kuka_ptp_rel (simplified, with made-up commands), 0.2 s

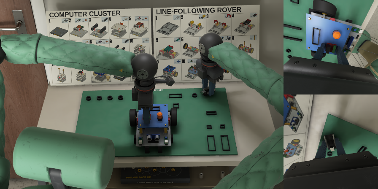R joints 102 41 -101 86 -81 88 -91, 886 -253 26, 0 0 -100, -71 -70 0, 29. L joints 115 24 -101 113 -70 81 6, 626 -64 94, 0 0 -100, -98 -20 0, 39. Torso joints 468. Camera -556 -355 1190, 75 19 -64, 21 -98 -4

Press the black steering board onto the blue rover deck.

R: PTP_REL {A1 -0.01, A2 0.05, A3 0.01, A4 0.03, A5 0.02, A6 -0.01, A7 -0.01}
R: GRIP(0.0)
L: GRIP(38.6)
